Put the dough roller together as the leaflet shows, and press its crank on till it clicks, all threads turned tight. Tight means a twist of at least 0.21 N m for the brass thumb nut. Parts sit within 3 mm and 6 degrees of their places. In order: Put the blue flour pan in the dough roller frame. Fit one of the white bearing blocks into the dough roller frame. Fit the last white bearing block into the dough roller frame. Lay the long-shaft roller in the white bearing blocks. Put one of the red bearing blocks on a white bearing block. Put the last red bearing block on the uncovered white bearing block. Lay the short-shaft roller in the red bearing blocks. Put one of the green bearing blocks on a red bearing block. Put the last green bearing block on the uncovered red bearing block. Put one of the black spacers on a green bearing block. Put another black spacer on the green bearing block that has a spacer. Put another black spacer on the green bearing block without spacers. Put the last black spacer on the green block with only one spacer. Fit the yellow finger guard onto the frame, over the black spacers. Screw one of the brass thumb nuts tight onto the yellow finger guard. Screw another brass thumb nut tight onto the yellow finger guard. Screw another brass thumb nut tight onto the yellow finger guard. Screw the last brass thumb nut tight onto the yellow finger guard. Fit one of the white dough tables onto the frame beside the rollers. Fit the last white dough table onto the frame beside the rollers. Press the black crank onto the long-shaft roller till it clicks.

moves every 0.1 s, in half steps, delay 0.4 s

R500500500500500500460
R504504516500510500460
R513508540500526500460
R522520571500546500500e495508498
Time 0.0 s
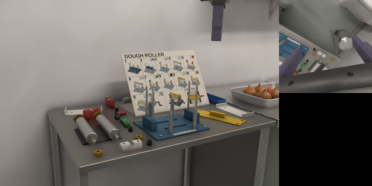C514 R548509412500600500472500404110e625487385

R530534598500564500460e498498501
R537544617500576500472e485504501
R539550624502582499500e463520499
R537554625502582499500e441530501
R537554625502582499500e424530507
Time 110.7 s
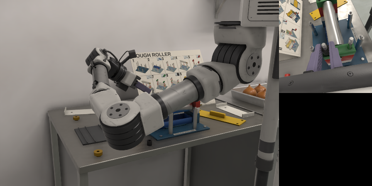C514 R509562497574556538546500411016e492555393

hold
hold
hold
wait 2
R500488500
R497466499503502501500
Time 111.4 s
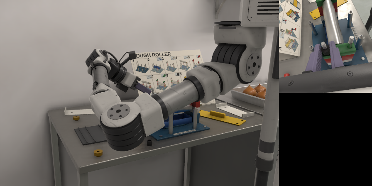C514 R509563497574556538546500411026e492556393

R484458491508508510500
R463470482519520523500
R447490473529534538500e491482503
R437508468537546548500e493490505
R439518467539554554500e496496506
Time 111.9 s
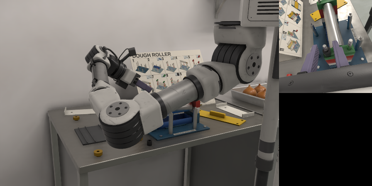C514 R509558497574556538545502411031e491554393

R445526471537560555500e495480498
R453532477535564553500e494456485
R461536480532566552500e496456484
R467536485529570549500e497460486
R474538486524572549500e497472492
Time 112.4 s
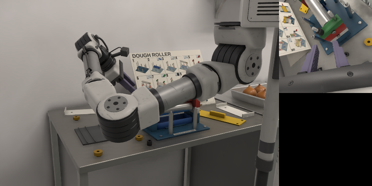C514 R494558490561572532502539408031e490551394

R481540490521574546500e497488499
R490542495518576544500e499502503
R496542500513578542500e496494506
R503542503508580540500e492470503
R510542505505580537500e491470505
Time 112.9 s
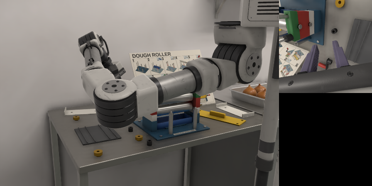C514 R485568485541589520432544441031e488542392

R518544508502580535500e490482514
R526542512498576530500
R529538515494566525500
R526532514494550519500
R521526511496534512500
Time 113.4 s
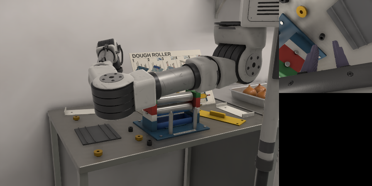C514 R486579485517598508402516508031e487538393

R513516506498520505500
R505508502499508503500
hold
hold
R500498500
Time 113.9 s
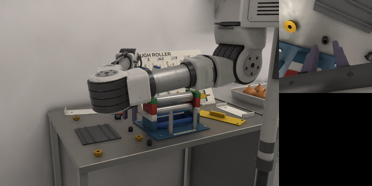C514 R492588489501600500415501553031e484537399

hold
R500500500500500500507
hold
hold
hold
hold
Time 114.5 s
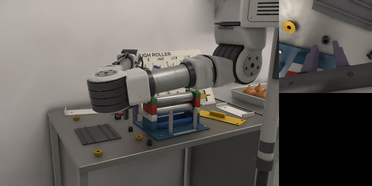C514 R492588489500600500416500554031e484537400

hold
R500504500
R500524500
R500544500
R500548500
R500540500
R500524500
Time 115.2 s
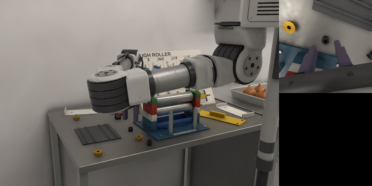C514 R492589489500600500416500554038e484537400

hold
hold
hold
R500500500500500500462
Re498490501
